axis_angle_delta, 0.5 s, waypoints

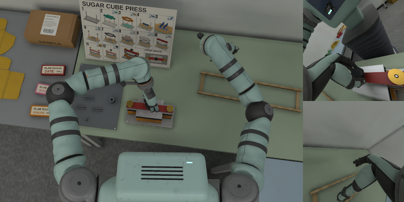R 615 -256 199, 0 0 -100, 44 -90 0, 81, tips 12 -11 103, 20 89 104, 6 90 105. L 398 40 157, 0 0 -100, 82 57 0, 33, tips 20 -15 104, 20 -61 106, 5 -60 105. Base. Camera 83 21 1234, 29 1 -96, 4 -100 0

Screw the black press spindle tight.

right position: 0.1 0.0 0.0; rotation: -0.84 0.54 0.03 0.1; thumb: 0.0 0.1 0.0; index: 0.0 0.0 0.0; middle: 0.0 0.0 0.0
left position: 0.1 0.0 0.0; rotation: 0.18 -0.10 -0.98 0.7; gripper: 3.6; thumb: 0.0 0.1 0.0; index: 0.0 -0.2 0.0; middle: 0.0 -0.2 0.0
base: 0.0 0.0 0.0
